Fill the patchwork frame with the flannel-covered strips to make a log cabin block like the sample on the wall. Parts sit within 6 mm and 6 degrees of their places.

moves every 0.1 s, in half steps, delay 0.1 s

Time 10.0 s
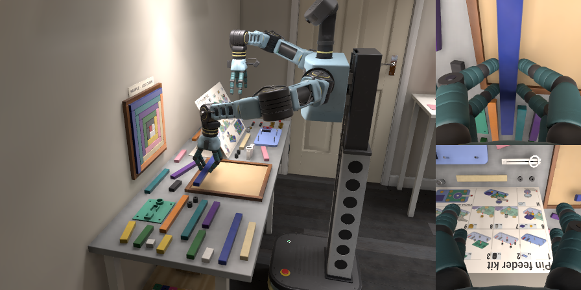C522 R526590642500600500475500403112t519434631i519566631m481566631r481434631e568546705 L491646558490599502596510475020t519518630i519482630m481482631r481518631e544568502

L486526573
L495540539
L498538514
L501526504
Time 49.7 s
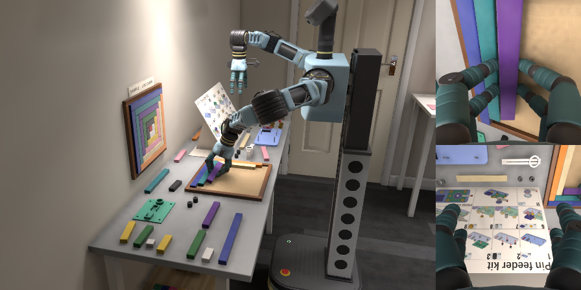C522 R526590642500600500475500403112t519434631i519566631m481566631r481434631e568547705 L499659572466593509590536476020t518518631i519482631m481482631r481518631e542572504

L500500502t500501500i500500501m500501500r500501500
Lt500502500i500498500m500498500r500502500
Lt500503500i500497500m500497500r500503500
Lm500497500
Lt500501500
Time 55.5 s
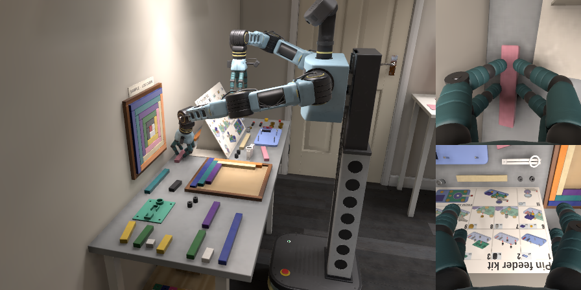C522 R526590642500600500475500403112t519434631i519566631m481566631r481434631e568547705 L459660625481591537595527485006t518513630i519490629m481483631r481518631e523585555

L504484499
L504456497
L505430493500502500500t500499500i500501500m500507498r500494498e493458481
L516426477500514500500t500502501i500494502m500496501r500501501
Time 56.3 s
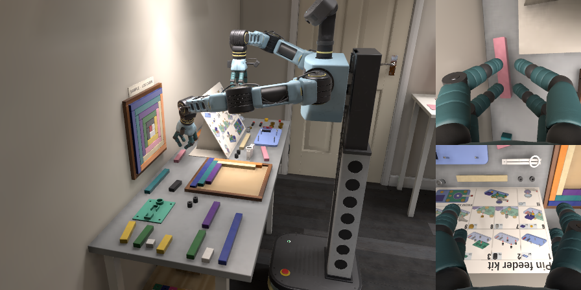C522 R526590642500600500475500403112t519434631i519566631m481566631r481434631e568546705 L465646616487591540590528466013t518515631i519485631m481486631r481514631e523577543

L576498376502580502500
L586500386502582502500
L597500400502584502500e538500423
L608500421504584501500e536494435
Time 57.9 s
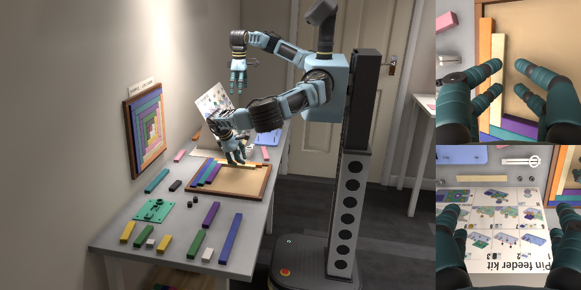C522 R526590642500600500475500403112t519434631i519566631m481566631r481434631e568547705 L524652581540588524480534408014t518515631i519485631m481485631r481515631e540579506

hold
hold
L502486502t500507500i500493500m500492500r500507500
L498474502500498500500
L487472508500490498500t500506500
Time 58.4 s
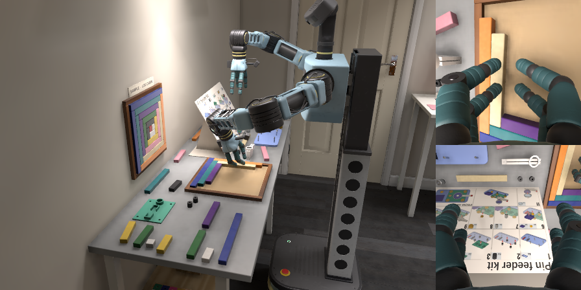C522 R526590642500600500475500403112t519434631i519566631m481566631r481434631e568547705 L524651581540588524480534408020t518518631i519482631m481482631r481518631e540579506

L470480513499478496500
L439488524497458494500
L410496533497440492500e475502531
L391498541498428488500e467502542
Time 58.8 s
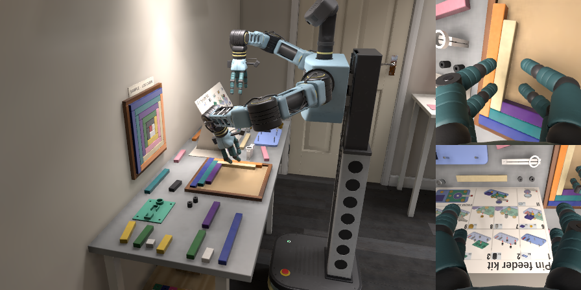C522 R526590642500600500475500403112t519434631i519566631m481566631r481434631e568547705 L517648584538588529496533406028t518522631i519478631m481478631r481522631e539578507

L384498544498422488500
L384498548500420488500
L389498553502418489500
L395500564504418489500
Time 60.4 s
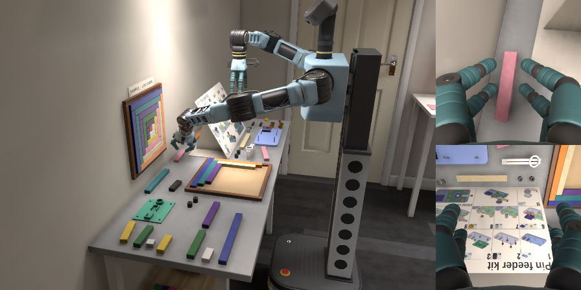C522 R526590642500600500475500403112t519434631i519566631m481566631r481434631e568546705 L461652624482578560596526495028t518522631i519478631m481477631r481522631e524583541

L504500499
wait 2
L498498502
L495500507
L493504509
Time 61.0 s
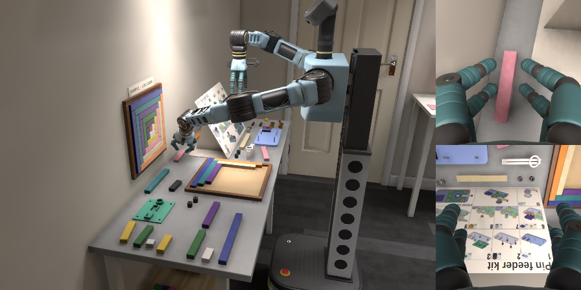C522 R526590642500600500475500403112t519434631i519566631m481566631r481434631e568546705 L461653624481578559596526496028t518522631i519478631m481477631r481522631e524584541

L493508509
L497518507
L498528502
L502528500500500500500
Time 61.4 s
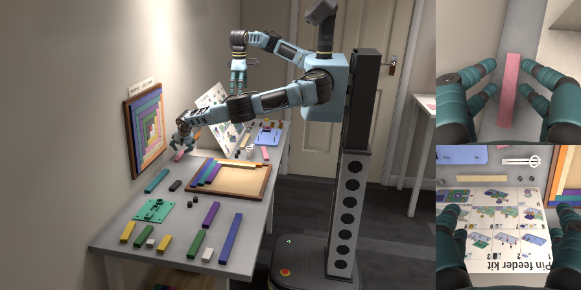C522 R526590642500600500475500403112t519434631i519566631m481566631r481434631e568546705 L459654625482578560596526495028t518522631i519478631m481477631r481522631e524585544

L502520500
L504510499498500498500
L506504499496502499500
L510500498489504494500
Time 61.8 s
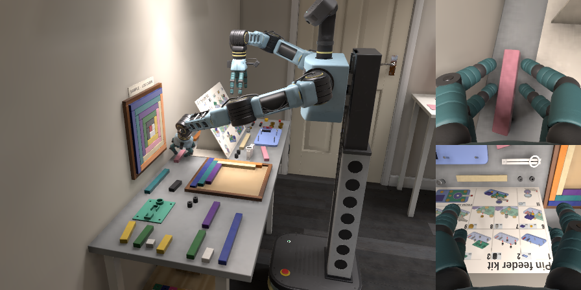C522 R526590642500600500475500403112t519434631i519566631m481566631r481434631e568546705 L459659625482578559597526495028t518522631i519478631m481477631r481522631e524588546

L514502498482508491500
L518502499477510486500r500502501
L520502499477510486500
L516502497484508489500m500501500
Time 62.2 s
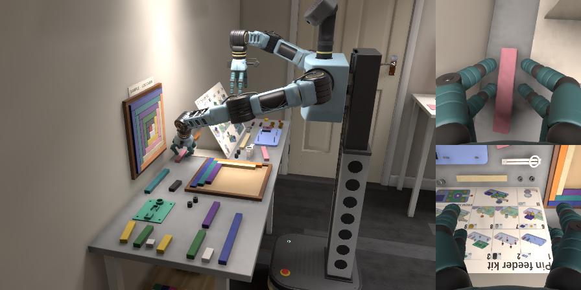C522 R526590642500600500475500403112t519434631i519566631m481566631r481434631e568546705 L461659625488584553597520489028t518522631i519478631m481477631r481520631e524587550

L512500498489504494500
L508500499495502497500r500503500
hold
hold
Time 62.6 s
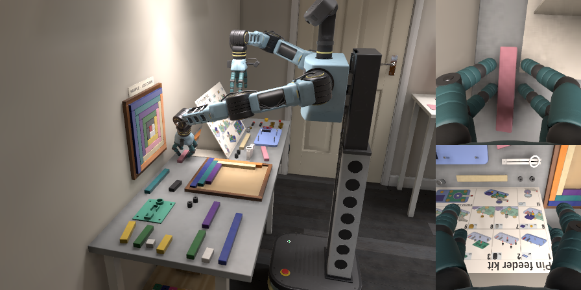C522 R526590642500600500475500403112t519434631i519566631m481566631r481434631e568546705 L463660624495589546598514485028t518522631i519478631m481478631r481521631e523586554

Lr500503501
hold
Lt500495500i500505500m500506500r500497501
L502498500r500496500
L500498500t500495500i500505500m500506500r500495500
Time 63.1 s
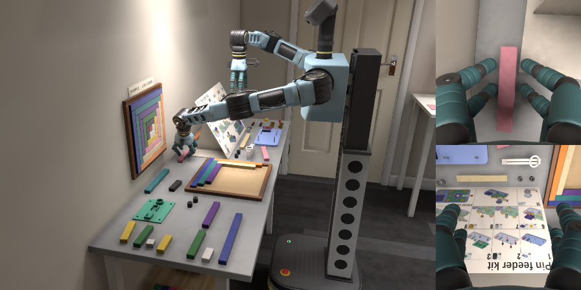C522 R526590642500600500475500403112t519434631i519566631m481566631r481434631e568546705 L463660624495589546598513485026t518521631i519479631m481479631r481522631e523586554

Lt500496500i500504500r500495500
Lt500498499i500504498m500505498r500495498
Lt500498499i500505498m500507497r500493498
hold
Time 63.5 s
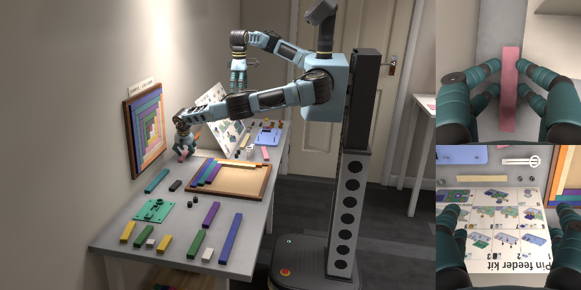C522 R526590642500600500475500403112t519434631i519566631m481566631r481434631e568546705 L463660624495589546598513485015t518516631i519484631m481482632r481519632e523586555

hold
L504494499
L504486499
L502482500
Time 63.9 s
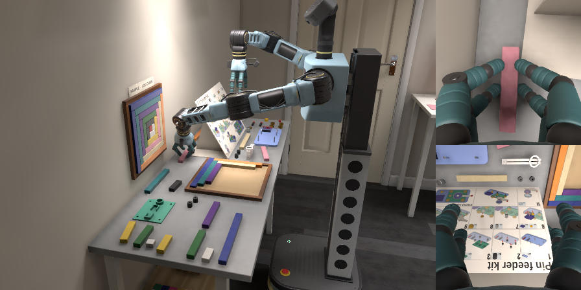C522 R526590642500600500475500403112t519434631i519566631m481566631r481434631e568546705 L463660624495588546598513485011t518515630i519488629m481483631r481519631e523586555

L502484500
hold
hold
hold
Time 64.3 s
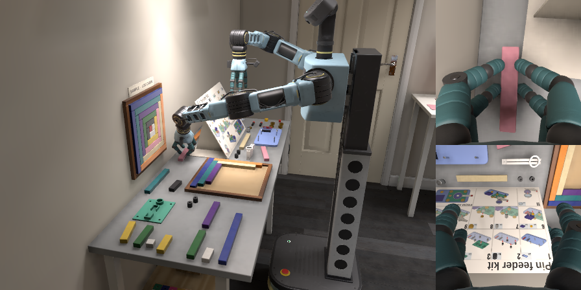C522 R526590642500600500475500403112t519434631i519566631m481566631r481434631e568546705 L463657625495588546598513485011t518515630i519488629m481483631r481519631e523585554

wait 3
L504496497
hold
hold
L504498499
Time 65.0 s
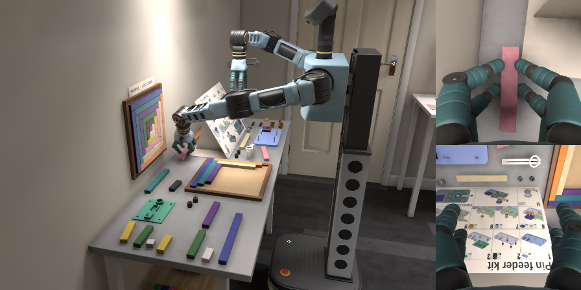C522 R526590642500600500475500403112t519434631i519566631m481566631r481434631e568546705 L463657624495588546598514485011t518515630i519488629m481483631r481519631e523585553

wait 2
L504486499
L504470499
L507448495500504500500
L512436486500510500500e496460474
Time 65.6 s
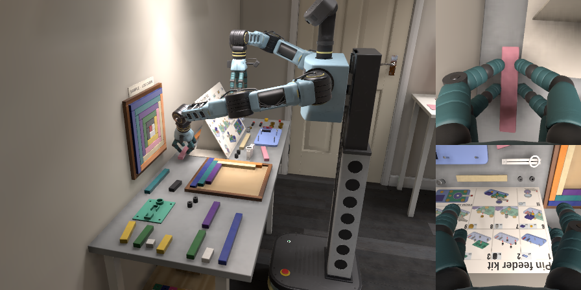C522 R526590642500600500475500403112t519434631i519566631m481566631r481434631e568546705 L463654624495589546598514485011t518515630i519488629m481483631r481519631e523584552

L524446463500524502500e498468454
L538468437501542504500e503482437
L549486408503560506500
L558496389503570508500
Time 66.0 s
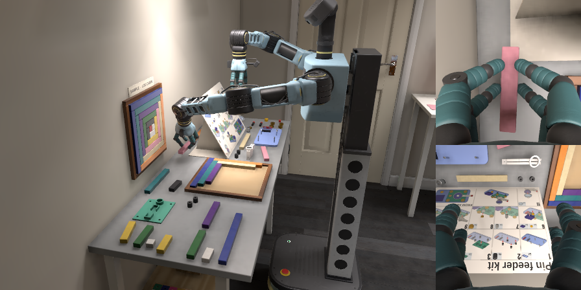C522 R526590642500600500475500403112t519434631i519566631m481566631r481434631e568547705 L467646617501588547594515469010t518515630i519488629m481483631r481519631e523578544

L563498384505576507500
L570500387505578505500
L579500401507580505500r500493498e524502437
L589500416507580503500
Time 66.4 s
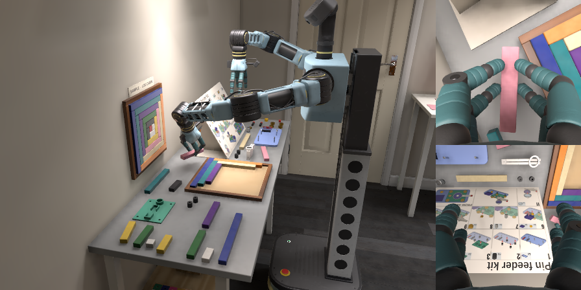C522 R526590642500600500475500403112t519434631i519566631m481566631r481434631e568547705 L478646598517588545570521432010t518515630i519488629m481483631r481519631e527579528

L602500434509580503500
L613498450508578501500
L624498467508578501500
L630500478508578499500e519498470
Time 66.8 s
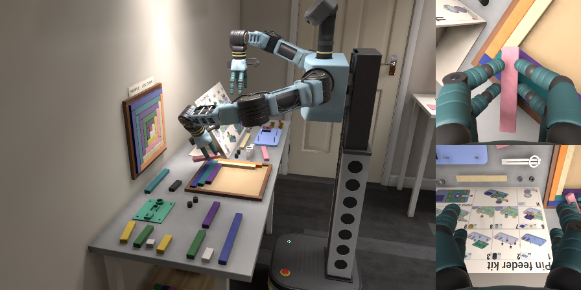C522 R526590642500600500475500403112t519434631i519566631m481566631r481434631e568546705 L496646587535586537532527409010t518515630i519488629m481483631r481519631e532578517

L631500482508578499500e514496477
L621502484508572497500e511500484
L595510486506556497500e507504491
L565520489504538497500
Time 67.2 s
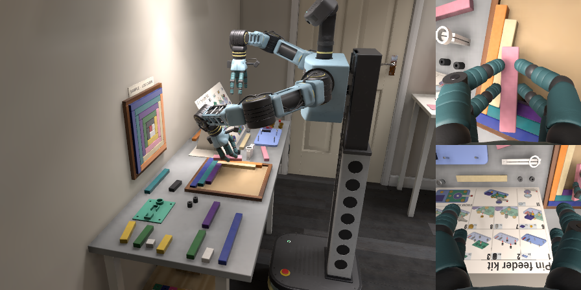C522 R526590642500600500475500403112t519434631i519566631m481566631r481434631e568547705 L518646583548585523490531405010t518515630i519488629m481483631r481519631e536578512

L535528494502522498500
L516528499
L506520501
hold
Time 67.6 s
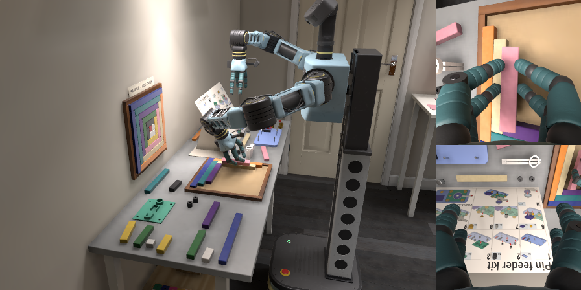C522 R526590642500600500475500403112t519434631i519566631m481566631r481434631e568547705 L524651582551584517478532408010t518515630i519488629m481483631r481519631e536579512

hold
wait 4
L500500502
hold
hold
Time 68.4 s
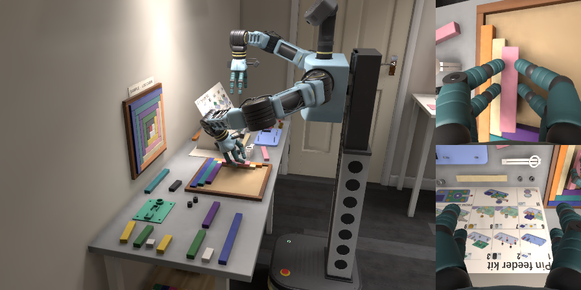C522 R526590642500600500475500403112t519434631i519566631m481566631r481434631e568547705 L524652582551584517478532408010t518515630i519488629m481483631r481519631e536580512

hold
L502502500
L502508500
L502518502
L500524502
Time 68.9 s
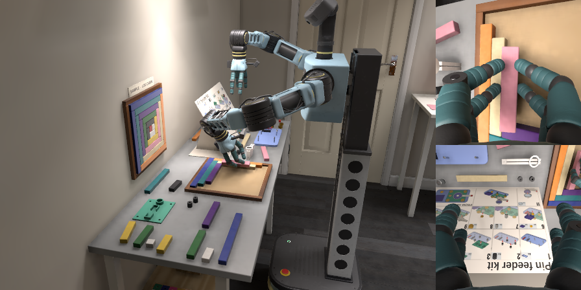C522 R526590642500600500475500403112t519434631i519566631m481566631r481434631e568547705 L524652582552584517478532408010t518515630i519488629m481483631r481519631e536580512

L499522504
L497514507
L497508507
L499502504
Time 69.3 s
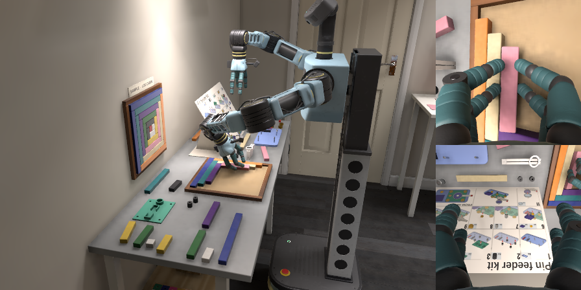C522 R526590642500600500475500403112t519434631i519566631m481566631r481434631e568547705 L523656582552584517478532408010t518515630i519488629m481483631r481519631e535582514

hold
hold
hold
Lt500502500i500498500m500503499r500496498
Lt500505501i500493501m500498500r500500499
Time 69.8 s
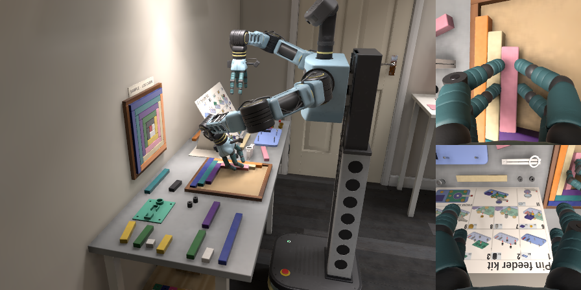C522 R526590642500600500475500403112t519434631i519566631m481566631r481434631e568547705 L523656583551584517478533408010t518515630i519488629m481483630r481519631e535582514

Lt500507501i500490502m500495501r500503500
Lm500495501
L502498502m500495501r500502500
Lm500496500
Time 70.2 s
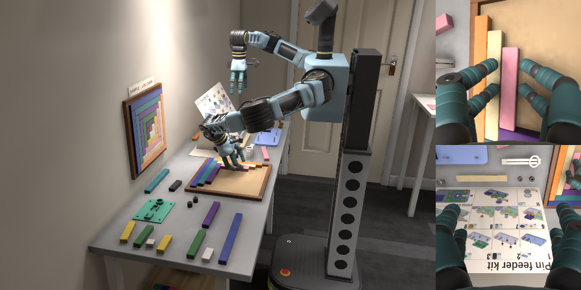C522 R526590642500600500475500403112t519434631i519566631m481566631r481434631e568547705 L523657583551584517478532408026t518521631i519479631m481480631r481522631e535582514

L505498503
L505498505m500499500
L505498507m500501500
hold
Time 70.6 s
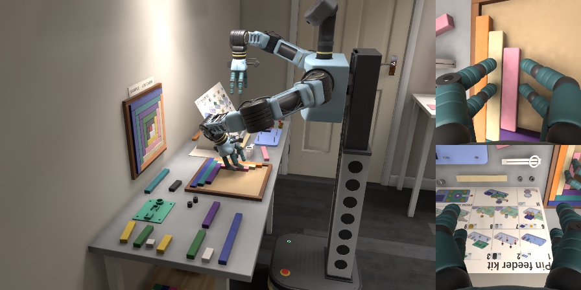C522 R526590642500600500475500403112t519434631i519566631m481566631r481434631e568547705 L523656583551584517478532408027t518522631i519478631m481477631r481522631e535582514

L503496504
L502488500
L502462498
L502432498
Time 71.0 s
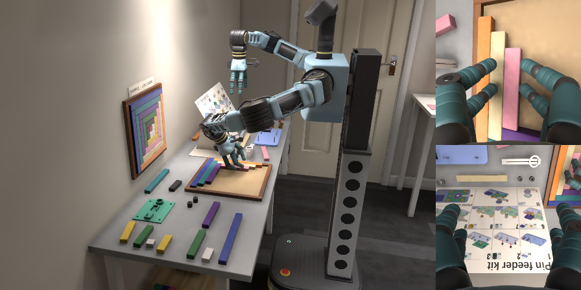C522 R526590642500600500475500403112t519434631i519566631m481566631r481434631e568547705 L523655584551584517478532408027t518522631i519478631m481478631r481523631e534582515

L502406500498502502500e504464487
L502392500497504509500e506456485
L504398501494506523500e508454485
L506414501490510538500e509454482
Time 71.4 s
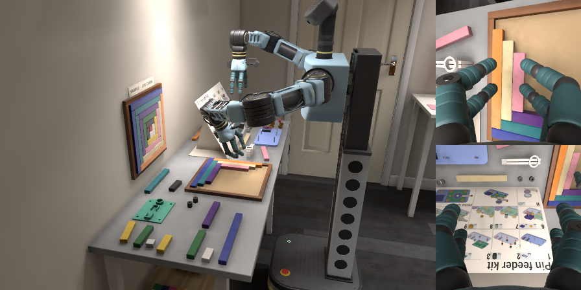C522 R526590642500600500475500403112t519434631i519566631m481566631r481434631e568546705 L523639583549586516476531408027t518522631i519478631m481478631r481523631e536577512

L506444501485512555500
L508472501483510566500
L506490501484508562500
L506496501486504549500
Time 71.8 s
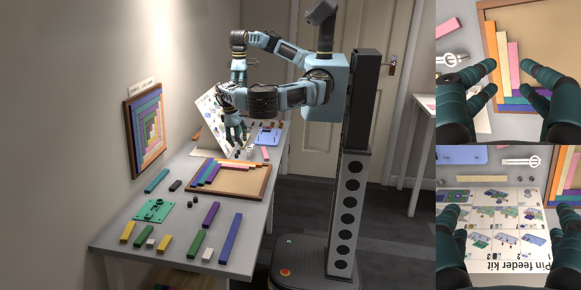C522 R526590642500600500475500403112t519434631i519566631m481566631r481434631e568547705 L523631583518598505463512408027t518522631i519478631m481478631r481523631e538570509

L504498501491502530500
hold
L502500500499500506500
hold
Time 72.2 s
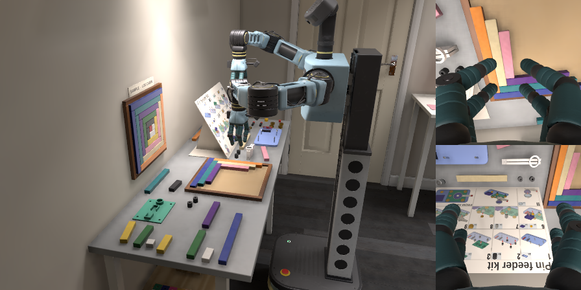C522 R526590642500600500475500403112t519434631i519566631m481566631r481434631e568547705 L523631583500600500461500408027t518522631i519478631m481478631r481523631e538568509

hold
hold
B500501501
B503508508
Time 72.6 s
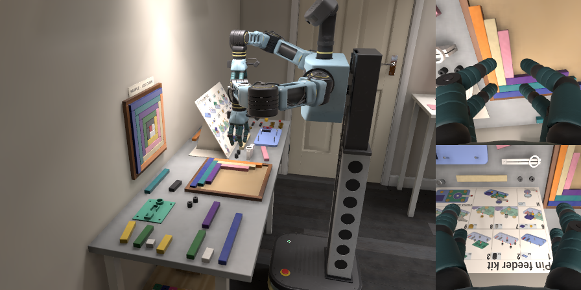C522 R526590642500600500475500403112t519434631i519566631m481566631r481434631e568547705 L523631583499600500461500408027t518522631i519478631m481478631r481523631e538568508

B508520522
B513534537
B516545549
B519552556
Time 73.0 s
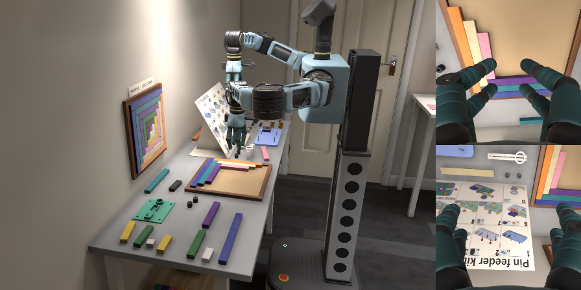C522 R518590627500600499482499402112t519434631i519566631m481566631r481434631e557547694 L519630567499600499468499405027t518522631i519478631m481478631r481523631e539568497

B519554558
B518551555
B515544547
B512533536
